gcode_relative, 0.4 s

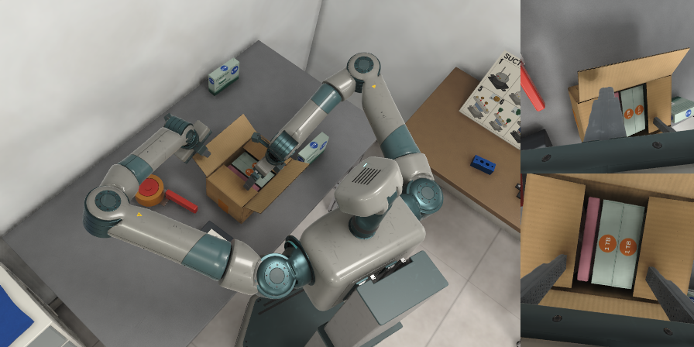R 484 14 138, 24 9 -97, 35 -94 0, 128. L 599 168 218, 15 -39 -91, 32 -85 42, 0. Base. Camera -206 537 1574, 41 -31 -86, -48 -87 8

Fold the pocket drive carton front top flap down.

T1 G91 G1 X0.4 Y0.0 Z-0.2 A0.0 B0.0 C0.0 S128.0
T2 G91 G1 X35.5 Y5.9 Z-40.6 A0.0 B0.0 C0.0 S0.2
